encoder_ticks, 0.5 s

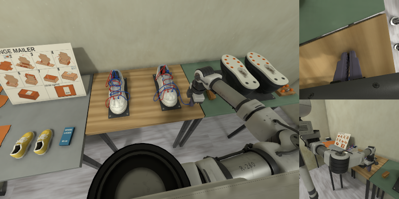R joints 92 87 -100 104 -95 82 110, 615 -322 13, -1 -1 -100, -99 13 1, 4. Torso joints 616. Base. Head -9 54. Camera 243 -12 619, 59 -10 -80, -16 -99 0
3094,3043,912,3228,962,2980,3301,4,616,0,0,2048,1941,2657

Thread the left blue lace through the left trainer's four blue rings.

3092,3048,918,3236,965,2983,3310,18,616,0,0,2048,1941,2657
